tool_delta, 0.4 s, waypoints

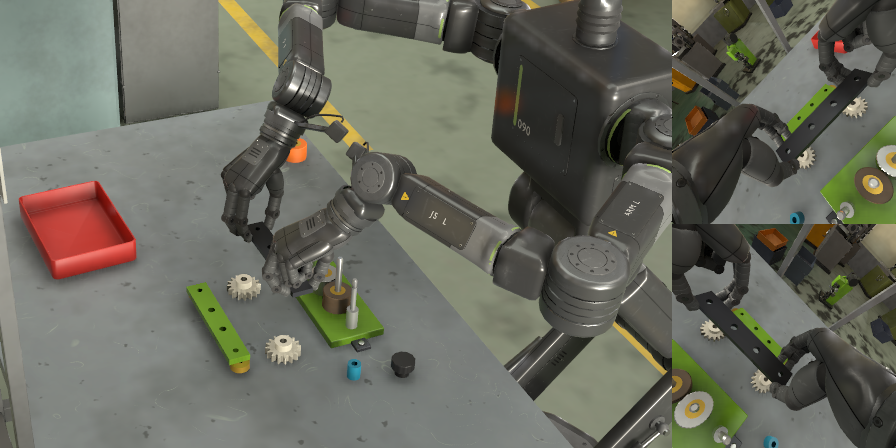R -67 986 1412, 4 100 -6, -74 -1 -67, 27, tips 16 25 124, 23 70 125, 6 65 124, -10 42 57, -22 42 51. L -1 984 1274, -2 100 7, 99 1 15, 27, tips 17 -24 124, 24 -69 126, 6 -63 125, -10 -41 57, -22 -41 52. Base. Camera 1106, 3 57 82, 100 -6 0

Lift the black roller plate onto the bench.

R489520574499500500485t500531488i499482495m500487495r500500500l500500500 L489480575501500500485t499466487i497521494m499514493r499498499l500500500 B500500500
